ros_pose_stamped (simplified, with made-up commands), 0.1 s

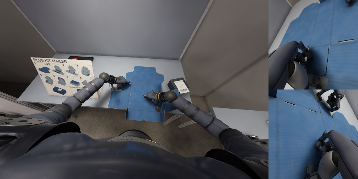R 425 -66 0, 1 0 -100, 50 87 0, 30, tips 16 16 107, 16 78 108, 6 43 75, -10 40 66, -21 40 60. L 527 170 -1, 5 -7 -100, -59 80 -9, 30, tips 15 -16 107, 16 -78 107, 6 -43 74, -10 -40 66, -21 -39 60. Base. Camera 116 11 670, 51 8 -86, 16 -99 0
right_pose: {position: {x: 0.4255, y: -0.0656, z: -0.0004}, orientation: {x: 0.259, y: 0.966, z: -0.001, w: 0.005}}
right_gripper: {position: 0.0303}
right_thumb: {thumb_x: 0.0157, thumb_y: 0.0155, thumb_z: 0.1071}
right_index: {index_x: 0.0158, index_y: 0.0782, index_z: 0.1076}
right_middle: {middle_x: 0.0064, middle_y: 0.0435, middle_z: 0.0746}
right_ring: {ring_x: -0.0099, ring_y: 0.0404, ring_z: 0.0659}
right_little: {little_x: -0.0211, little_y: 0.0396, little_z: 0.0595}
left_pose: {position: {x: 0.5267, y: 0.1701, z: -0.0009}, orientation: {x: -0.313, y: 0.949, z: -0.042, w: 0.015}}
left_gripper: {position: 0.0304}
left_thumb: {thumb_x: 0.0153, thumb_y: -0.0155, thumb_z: 0.1070}
left_index: {index_x: 0.0159, index_y: -0.0785, index_z: 0.1072}
left_middle: {middle_x: 0.0063, middle_y: -0.0434, middle_z: 0.0739}
left_ring: {ring_x: -0.0101, ring_y: -0.0397, ring_z: 0.0659}
left_little: {little_x: -0.0211, little_y: -0.0395, little_z: 0.0596}
base: {forward: 0.0000, left: 0.0000, turn_left: 0.000}

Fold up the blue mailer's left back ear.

right_pose: {position: {x: 0.4241, y: -0.0667, z: -0.0063}, orientation: {x: 0.258, y: 0.966, z: -0.001, w: 0.002}}
right_gripper: {position: 0.0304}
right_thumb: {thumb_x: 0.0167, thumb_y: 0.0153, thumb_z: 0.1080}
right_index: {index_x: 0.0158, index_y: 0.0779, index_z: 0.1072}
right_middle: {middle_x: 0.0065, middle_y: 0.0435, middle_z: 0.0738}
right_ring: {ring_x: -0.0100, ring_y: 0.0397, ring_z: 0.0662}
right_little: {little_x: -0.0209, little_y: 0.0396, little_z: 0.0597}
left_pose: {position: {x: 0.5277, y: 0.1638, z: -0.0015}, orientation: {x: -0.313, y: 0.949, z: -0.042, w: 0.014}}
left_gripper: {position: 0.0303}
left_thumb: {thumb_x: 0.0155, thumb_y: -0.0159, thumb_z: 0.1071}
left_index: {index_x: 0.0159, index_y: -0.0786, index_z: 0.1072}
left_middle: {middle_x: 0.0063, middle_y: -0.0434, middle_z: 0.0733}
left_ring: {ring_x: -0.0103, ring_y: -0.0399, ring_z: 0.0658}
left_little: {little_x: -0.0207, little_y: -0.0394, little_z: 0.0598}
